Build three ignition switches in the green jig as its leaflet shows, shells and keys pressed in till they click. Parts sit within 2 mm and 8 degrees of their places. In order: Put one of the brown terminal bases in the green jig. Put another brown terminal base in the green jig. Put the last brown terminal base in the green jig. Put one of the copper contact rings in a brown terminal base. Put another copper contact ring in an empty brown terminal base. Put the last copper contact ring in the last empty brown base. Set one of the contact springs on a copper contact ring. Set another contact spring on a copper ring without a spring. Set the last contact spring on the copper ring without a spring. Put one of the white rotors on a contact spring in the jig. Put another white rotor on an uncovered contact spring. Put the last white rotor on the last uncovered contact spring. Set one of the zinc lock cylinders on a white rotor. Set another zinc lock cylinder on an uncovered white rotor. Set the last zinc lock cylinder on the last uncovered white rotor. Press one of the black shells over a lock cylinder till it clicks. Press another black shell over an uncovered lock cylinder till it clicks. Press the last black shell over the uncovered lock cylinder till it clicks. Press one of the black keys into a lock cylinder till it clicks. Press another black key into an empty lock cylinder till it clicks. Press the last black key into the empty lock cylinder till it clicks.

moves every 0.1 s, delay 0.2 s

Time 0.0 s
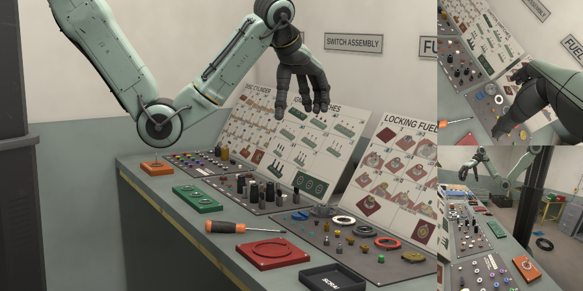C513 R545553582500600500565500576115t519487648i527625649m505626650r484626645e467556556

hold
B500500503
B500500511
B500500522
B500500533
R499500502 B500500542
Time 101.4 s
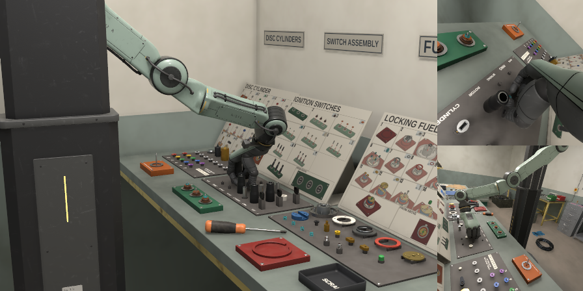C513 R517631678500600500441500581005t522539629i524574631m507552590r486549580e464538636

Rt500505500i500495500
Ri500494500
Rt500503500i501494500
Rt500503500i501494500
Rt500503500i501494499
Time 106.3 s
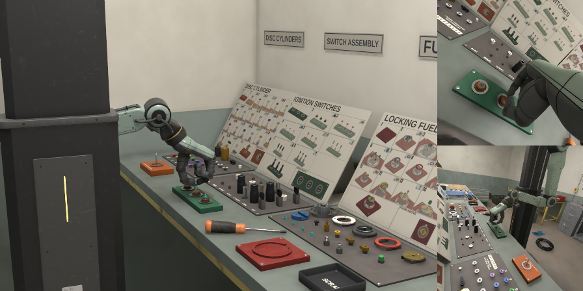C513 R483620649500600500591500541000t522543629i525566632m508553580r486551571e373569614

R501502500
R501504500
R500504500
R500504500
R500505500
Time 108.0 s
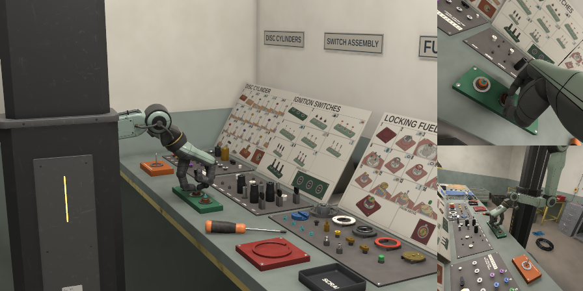C513 R483624649500600500591500541000t522542629i525566632m508553580r486551571e373569614

Rt500493500i499509499m500499506r500499506
Rt500491500i499511499m500500507r500499506
Rm500500505r500499504
Rt500497500i499504500r500499503
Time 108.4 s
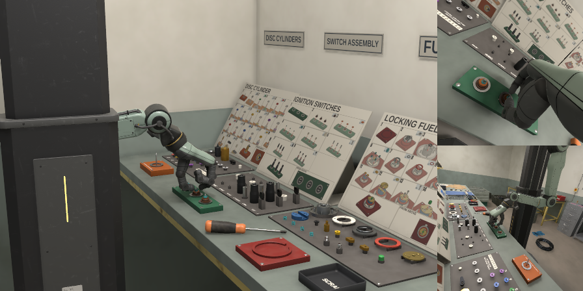C513 R483624649500600500591500541007t522537629i524574631m508552585r487549576e373569614

Rt500501500m500500502
Rt500501500
R500496500
R501489501
R508482506500504500500
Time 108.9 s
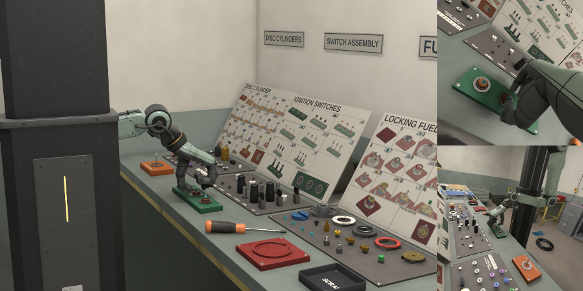C513 R483624649500600500591500541014t522533629i523579631m508552589r487548579e373569614

R519479515500510500500
R527481521500514500500
R530488524499516500500
R531493524500516500500
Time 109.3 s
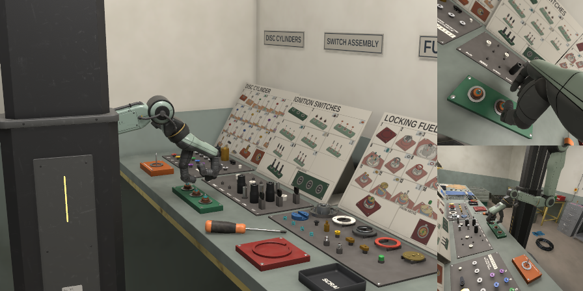C513 R487617652500600501594500534013t522533629i523579631m508552589r487548579e378570614

R530496524500516500500
R530498524500516500500
R530499524500516500500
R530500524500516500500
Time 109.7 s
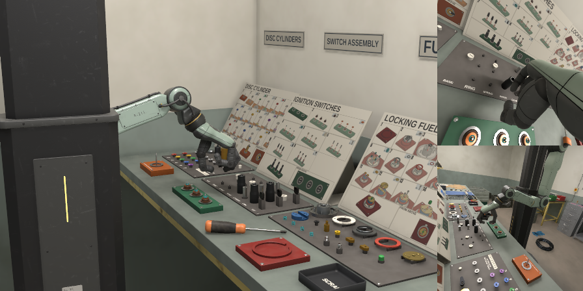C513 R500614662500600500600500509013t522533629i523579631m508552589r487548579e394571619

R530502524500516499500
R530505524500517499500
R530507524500516499500
R526512520500513500500
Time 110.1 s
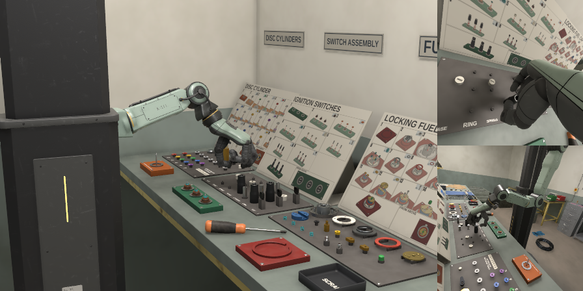C513 R514614673499600500599501484013t522533629i523579631m508552589r487548579e410568629

R517518513500509500500
R509517507500505499500
R502508502500502499500
R499501500
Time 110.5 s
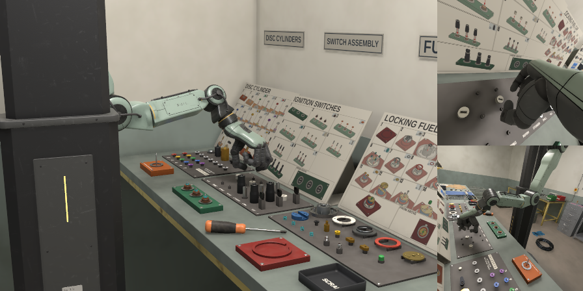C513 R524619682499600500594501466013t522533629i523579631m508552589r487548579e424563640

hold
hold
R500511500
R500520500
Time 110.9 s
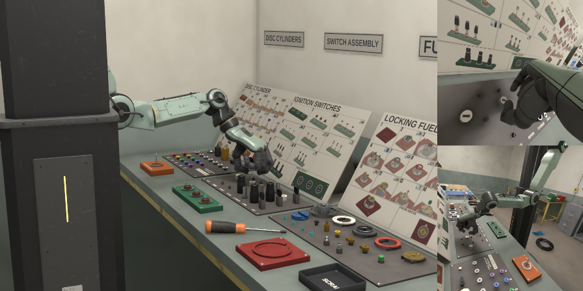C513 R525622683500600500593500463013t522533629i523579631m508552589r487548579e425562641

R500519500
R500513500
R500508500
R500505500
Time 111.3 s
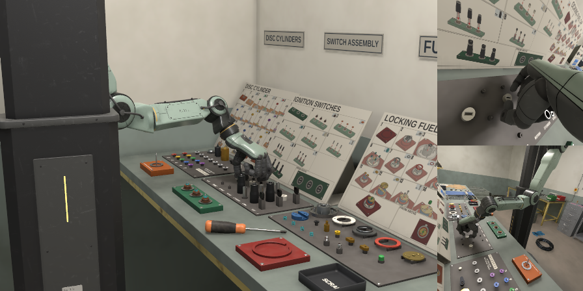C513 R525628683500600500593500463013t522533629i523579631m508552589r487548579e425562641

hold
hold
hold
Rt500503500i500496500
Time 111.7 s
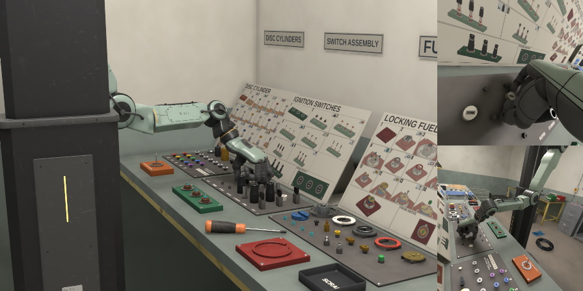C513 R525631683500600500593500463013t522533629i523579631m508552589r487548579e425562641

Rt500505500i501495500
Ri501495500
Ri501495500
Rt500499500i500495500
Rt500498499i500498499
Rt500501498i500498498m500500496r500500497
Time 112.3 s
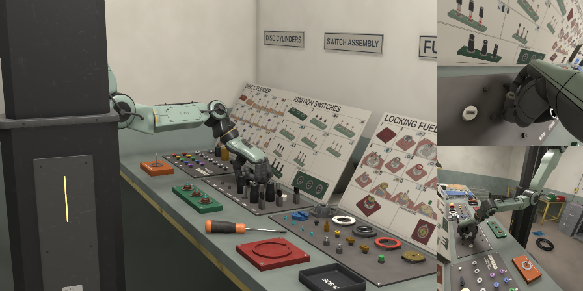C513 R525631683500600500593500463007t522538629i524574631m508552589r487548579e425562641

Rt501503498r500500496
Rt501505499i501497499m500500496
Rm500500496r500500497
R500498500m500500496r500500497
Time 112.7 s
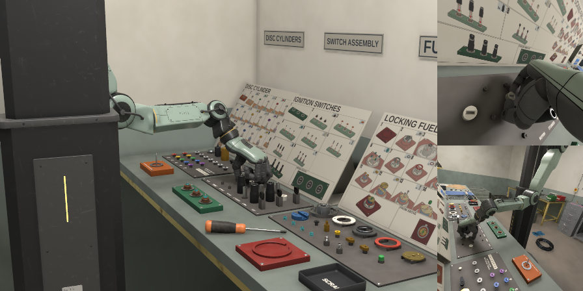C513 R525631683500600500593500463007t522537628i524573630m508553586r487548577e425562641

R500494500i500496499m500500496r500500497
R499488499m500500496r500501497
R497482498500499500500r500501497
R490477492500497500500i501496498m500501497
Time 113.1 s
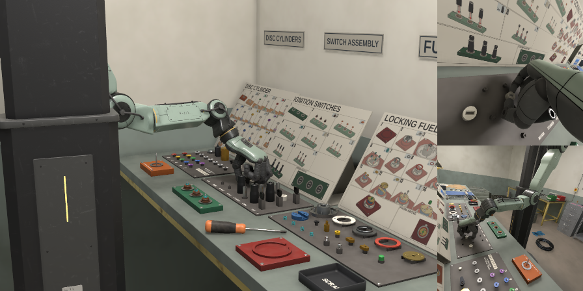C513 R525630683500600500593500463006t523538629i524573631m508553582r487548574e425562641

R481476485500494500500r500501498
R474478480500491500500
R468484475500489501500
R465491472500488501500
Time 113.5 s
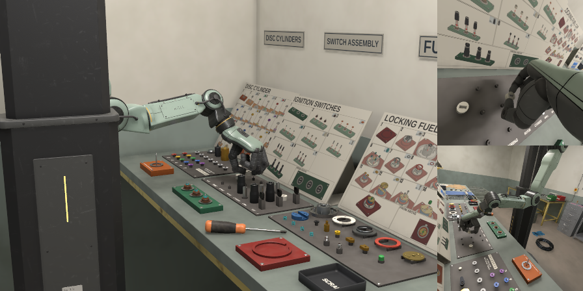C513 R521620679500600500595500467006t523537629i524572631m508553578r487550570e419565636

R464496471500488500500
R463499471500488500500
R463500471500488501500
R463501470499488501500
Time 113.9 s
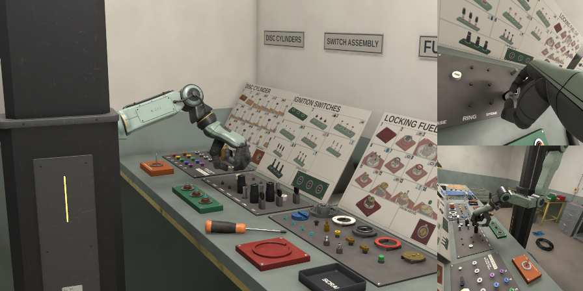C513 R506615667501600500599500485006t523537629i524572631m508554578r486550569e402570624

R463503471499487500500
R466505474500489500500
R475509480500492501500
R485511488500495501500
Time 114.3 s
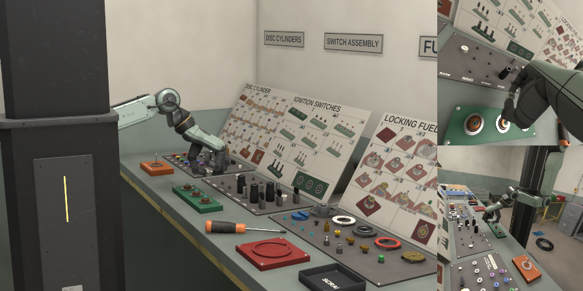C513 R490615655501600500600500504006t523537629i524572631m508554578r486550569e382571613

R493507495
hold
R500500500500500500500
hold
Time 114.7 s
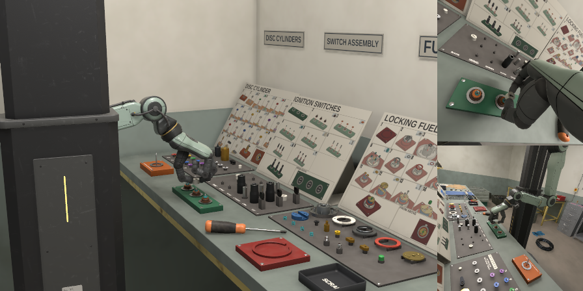C513 R482619649500600500599500512006t523537629i524572631m508554578r486550569e372569611

hold
R500505499500503500500
R501510499500506500500
R500509500500505500500
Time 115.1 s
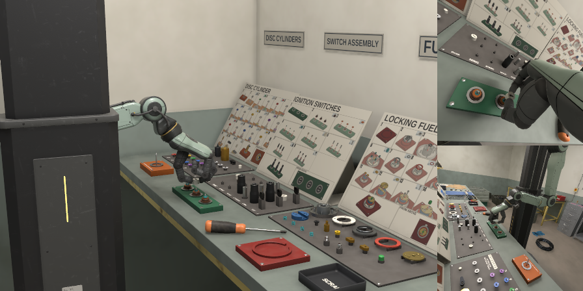C513 R482619648500600500599500512006t523537629i524572631m508554578r486550569e372569611

R500505500
R500505499
R500505499
hold
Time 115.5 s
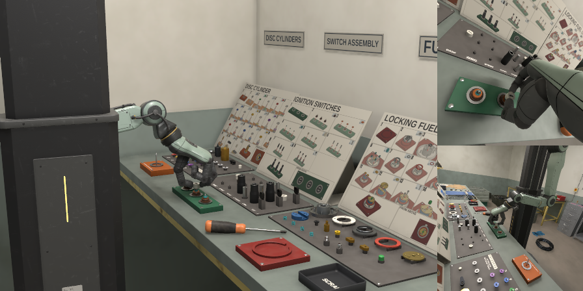C513 R482622648500600500600500506006t523537629i524572631m508554578r486550569e373569610

hold
hold
Rt500501499i500498499
Rt500501500i500499500
Rt500499500i500501500
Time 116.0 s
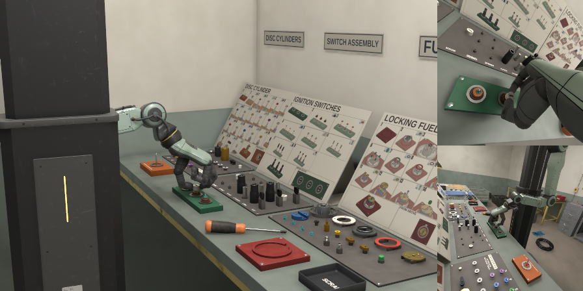C513 R482624648500600500600500506006t523537629i524572631m508554578r486550569e372569610

hold
Rt500499500i500501500
Rt500498500i500502500
Rt500495502i499505500
Rt500496500
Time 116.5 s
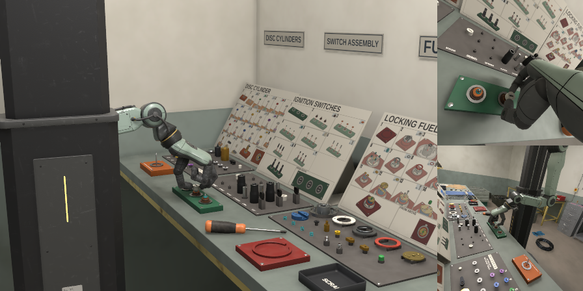C513 R482623648500600500600500506008t522536629i524573631m508554578r486550569e372569610

Rt500499500i499504500m500499505r500499504
Rm500499508r500499506
R500496501m500499509r500499507
R500489501m500500506r500499506
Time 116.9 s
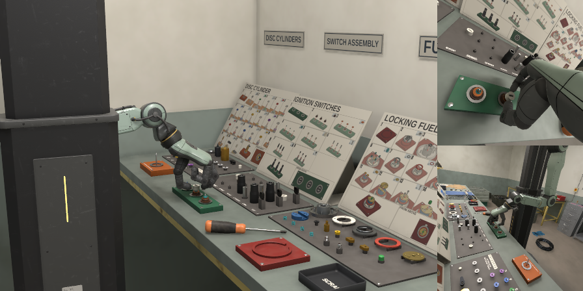C513 R482624648500600500600500506015t522532629i523578631m508553579r487550570e372569610

R506484509m499500504
R515485523r500500503
R521489534
R523494538m500500501r500500501
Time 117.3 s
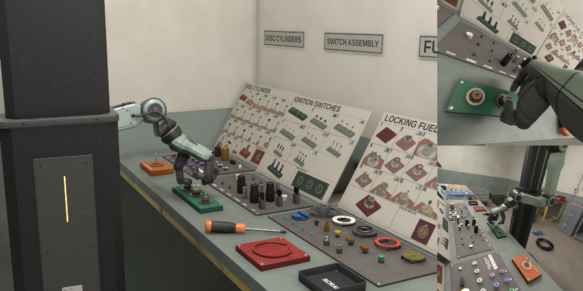C513 R483619650500600500600500506014t522533629i523579631m508552588r487548578e374569610

R524497539
R524498538500499500500
R523499537
R523499538
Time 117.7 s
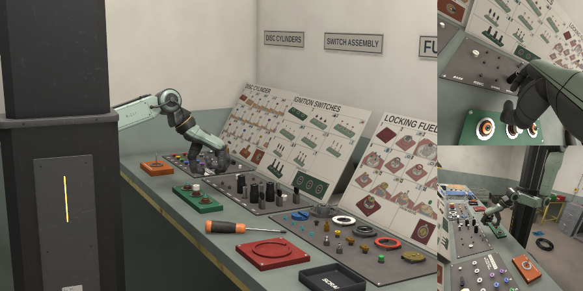C513 R492616664500600500600500506014t522533629i523579631m508552589r487549580e390571617

R523500539
R524501538
R523503537
R523504537
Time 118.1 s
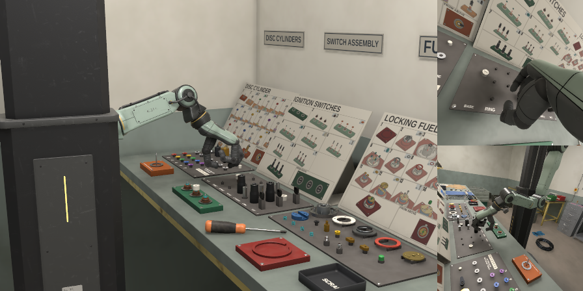C513 R502616681500600499600500507014t522533629i523579631m508552589r487548580e404570627

R520508532
R514513524
R508513514
R503506505
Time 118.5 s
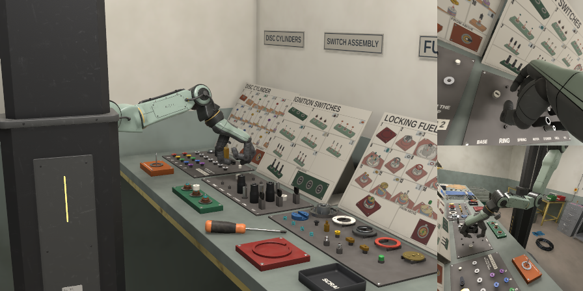C513 R513619699499600499600501507014t522533629i523579631m508552589r487548580e417565638

hold
hold
hold
hold
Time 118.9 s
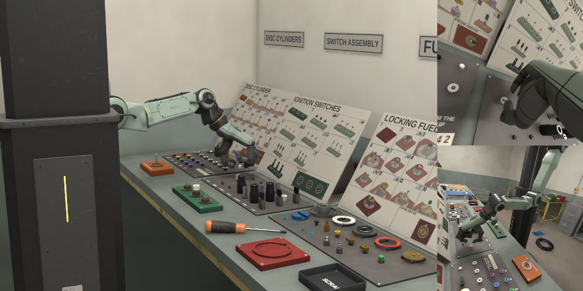C513 R516622703500600500600500507014t522533629i523579631m508552589r487548580e420564641

R500510500
R500520500
R500519499
R500513500
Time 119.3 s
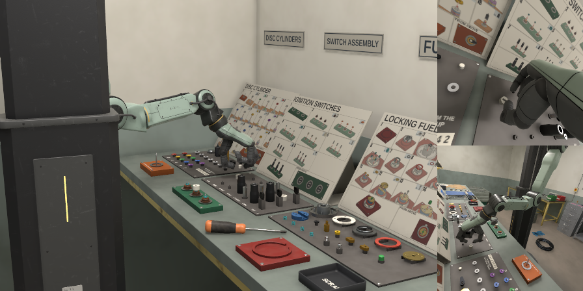C513 R516622703500600500600500507014t522533629i523579631m508552589r487548580e420564641

R500509500
R500506500
hold
hold
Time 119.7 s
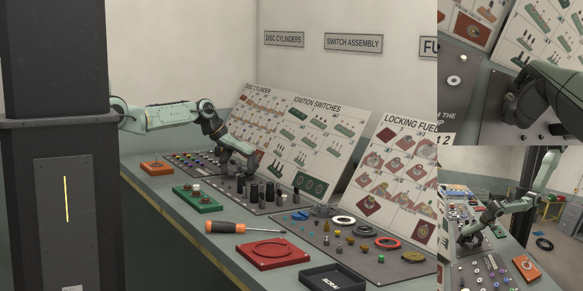C513 R516630703500600500600500507014t522533629i523579631m508552589r487548580e420564641

hold
Rt500504500i501496500
Rt500505500i501495500
Ri501495500
Ri500495500
Ri500495500
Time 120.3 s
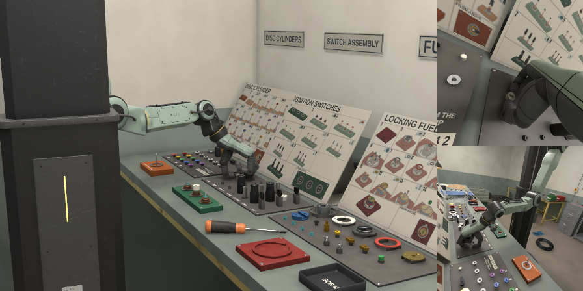C513 R516631703500600500600500507009t522536629i524576631m508552589r487548580e420564641

Rt500498499i500499499
Rt500501498i500498498m500500497r500500497
Rm500500496r500500496
Rt500504498i500497499
